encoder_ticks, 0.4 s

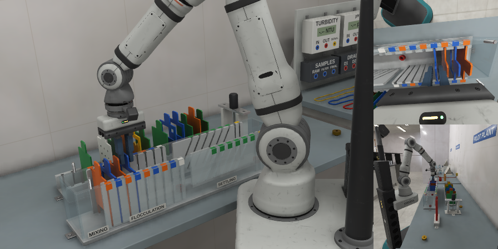R joints 9 10 124 0 45 41, 455 -62 962, 1 0 -100, 76 65 0, 14. Torso joints 461. Base. Camera 138 931 1422, 14 -93 -35, -99 -13 -7
2149,2164,3462,2047,2563,2510,14,461,0,0,2048

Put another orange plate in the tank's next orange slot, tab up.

2195,2145,3399,2047,2644,2465,17,461,0,0,2048
